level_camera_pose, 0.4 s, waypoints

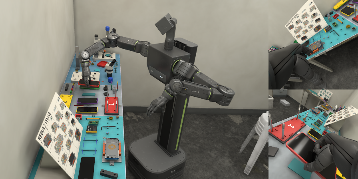R -272 891 1681, 20 98 4, 12 2 -99, 41, tips 11 6 104, 17 29 61, 2 90 106, -11 88 102, -16 28 52. L 186 810 1200, 0 100 0, 94 0 33, 81, tips 13 10 103, 18 -89 104, 3 -90 105, -11 -90 102, -24 -88 86. Base. Camera 1016, 4 48 87, 100 -7 0
R432723670520598504512502401041t500500500i500500500m500500500r500500500l500500500 L546702550500600500594500533081t500500500i500500500m500500500r500500500l500500500 B500500500

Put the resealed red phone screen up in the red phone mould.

R450714658520598493458502409026t499511499m500493501r501495501
